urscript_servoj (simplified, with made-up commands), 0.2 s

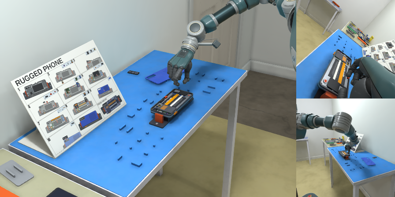R joints 63 87 -92 104 138 -35 -80, 431 -297 73, 12 19 -98, 51 83 22, 16, tips 20 26 107, 17 71 110, 7 43 75, -10 40 66, -21 39 60. Torso joints 704. Base. Camera 456 1052 799, 7 -86 -50, -100 -6 -3
servoj([1.1024, 1.5178, -1.5979, 1.8225, 2.4139, -0.6047, -1.3947])
rq_move(212)
set_thumb([0.020, 0.026, 0.107])
set_index([0.017, 0.071, 0.110])
set_middle([0.007, 0.043, 0.075])
set_ring([-0.010, 0.040, 0.066])
set_little([-0.021, 0.039, 0.060])
set_torso([0.704])
set_base([0.000, 0.000, 0.0000])

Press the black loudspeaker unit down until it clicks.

servoj([1.1026, 1.5176, -1.5980, 1.8227, 2.4131, -0.6049, -1.3935])
rq_move(199)
set_thumb([0.065, 0.069, 0.096])
set_index([0.021, 0.125, 0.110])
set_middle([0.004, 0.097, 0.121])
set_ring([-0.014, 0.071, 0.111])
set_little([-0.025, 0.050, 0.087])
set_base([0.000, 0.000, -0.0004])
